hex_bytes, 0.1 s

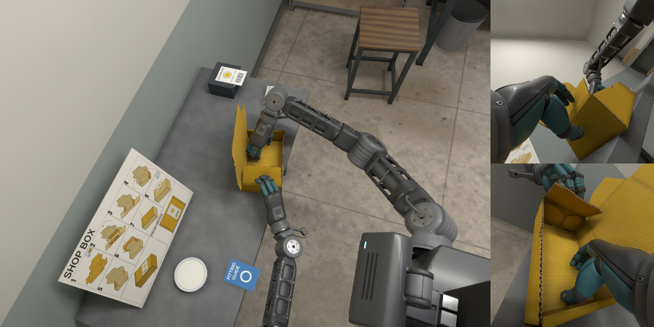R -23 1156 633, -2 100 1, -60 0 -80, 57, tips 15 11 124, 21 83 125, 4 83 125, -13 83 121. L -20 1098 456, -45 40 80, -3 89 -46, 57, tips 15 -11 124, 21 -84 126, 4 -83 125, -13 -83 122. Base. Camera 1973, -7 89 45, 100 8 0

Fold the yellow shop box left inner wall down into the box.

80080080080080080090B80080080080080080080080080080080080080C7F682A7348668689EE80178C7E78008457F4800820800800800800800800800
